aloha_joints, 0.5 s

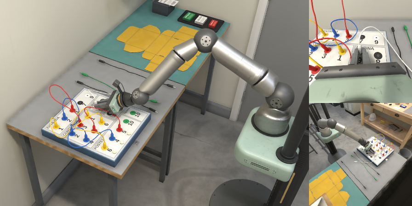R joints 1 61 35 89 32 -36 128, 768 255 62, 86 18 -47, 20 -98 0, 11. Torso joints 493. Camera 0 1363 1284, 30 -68 -67, -89 -45 6
[0.020, 1.061, 0.608, 1.548, 0.558, -0.635, 2.240, 0.10, 0.493]

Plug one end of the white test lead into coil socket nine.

[0.023, 1.087, 0.609, 1.539, 0.551, -0.620, 2.241, 0.00, 0.492]
